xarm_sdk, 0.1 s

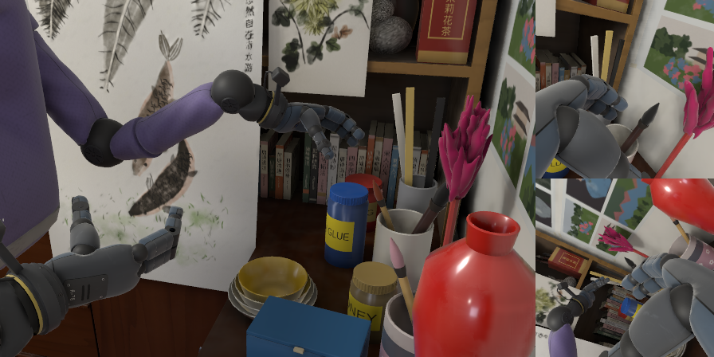R 442 -55 382, -24 95 17, 93 28 -24, 83, tips 17 -11 104, 26 92 107, 7 92 107. L 638 316 353, 77 -28 -57, -34 -94 0, 83, tips 17 11 104, 26 -92 107, 7 -92 107. Camera 704 -487 639, -22 89 -40, 97 24 1
right.set_servo_cartesian([441.6, -54.8, 381.9, -53.8, -72.9, -20.6])
right.set_gripper_position(850)
right.move_thumb(16.7, -10.8, 104.2)
right.move_index(26.3, 91.7, 106.6)
right.move_middle(7.2, 91.7, 106.6)
left.set_servo_cartesian([637.7, 315.8, 352.5, 179.5, -55.1, -19.5])
left.set_gripper_position(850)
left.move_thumb(16.8, 10.8, 104.2)
left.move_index(26.3, -91.8, 106.6)
left.move_middle(7.2, -91.8, 106.6)

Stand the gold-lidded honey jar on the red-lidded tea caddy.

right.set_servo_cartesian([441.1, -55.2, 359.6, -53.8, -73.0, -20.6])
left.set_servo_cartesian([638.2, 315.6, 330.0, 179.6, -55.1, -19.5])
